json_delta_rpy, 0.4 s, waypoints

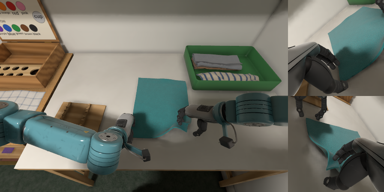R 390 -163 50, -10 5 -99, 74 67 -4, 47, tips 15 18 124, 21 79 125, 4 81 125. L 382 48 31, 11 -10 -99, -99 0 -11, 42, tips 15 -19 124, 21 -76 125, 4 -76 125. Base. Head 0 52. Camera 166 0 520, 62 0 -78, 0 -100 0

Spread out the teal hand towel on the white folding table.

{"right": {"position": {"x": -0.9, "y": -0.3, "z": 6.6}, "rotation": {"roll": 1.1, "pitch": -1.3, "yaw": -14.5}, "grip": 0.46, "thumb": {"thumb_x": 0.6, "thumb_y": 2.0, "thumb_z": -0.5}, "index": {"index_x": 0.0, "index_y": -2.0, "index_z": 0.0}, "middle": {"middle_x": -0.1, "middle_y": -2.4, "middle_z": 0.0}}, "left": {"position": {"x": 0.7, "y": -2.5, "z": 9.8}, "rotation": {"roll": 0.0, "pitch": 2.0, "yaw": 0.0}, "grip": 0.46, "thumb": {"thumb_x": 0.1, "thumb_y": 0.8, "thumb_z": 0.0}, "index": {"index_x": 0.0, "index_y": -0.6, "index_z": 0.0}, "middle": {"middle_x": 0.0, "middle_y": -0.6, "middle_z": 0.0}}}
